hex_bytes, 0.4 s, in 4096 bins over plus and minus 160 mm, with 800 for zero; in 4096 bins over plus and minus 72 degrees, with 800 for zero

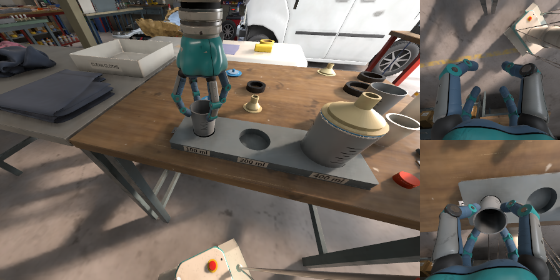R -15 167 257, -1 100 0, 43 0 -90, 50, tips 0 -31 122, 32 0 122, 0 33 123, -32 0 123. L -453 33 38, 0 100 0, 93 0 36, 58, tips 0 35 123, 35 0 123, 0 -36 123, -36 0 123. Base. Head -21 46. Camera 251, 0 72 69, 100 0 0

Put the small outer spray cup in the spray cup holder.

80880687D800800800B778008008008008008008008008008008008008008008008008008008A4800800800800800800800800800800800800800800800800800
